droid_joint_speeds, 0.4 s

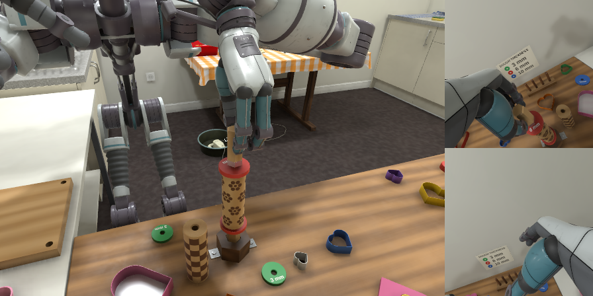R joints 90 35 -25 134 48 -102 101, 652 -81 467, 35 69 -63, 90 -43 4, 119, tips 21 -14 152, 30 130 154, 6 130 155. L joints 109 54 -62 129 61 -99 71, 640 168 300, 0 -1 -100, -100 -8 0, 24, tips 21 -33 154, 34 -79 155, 9 -77 154. Torso joints 410. Camera 1022 5 539, -80 28 -54, 32 95 1

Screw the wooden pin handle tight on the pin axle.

[0.01, 0.01, 0.02, -0.01, 0.02, 0.00, -0.01, 0.00, 0.000, 0.000, 0.000, 0.000, 0.000, 0.000, 0.000, 0.000, 0.000, -0.05, 0.25, 0.06, -0.24, 0.80, 0.93, -1.88, 0.97, 0.001, -0.024, -0.007, -0.003, 0.018, -0.007, 0.000, 0.016, -0.003, -0.006]
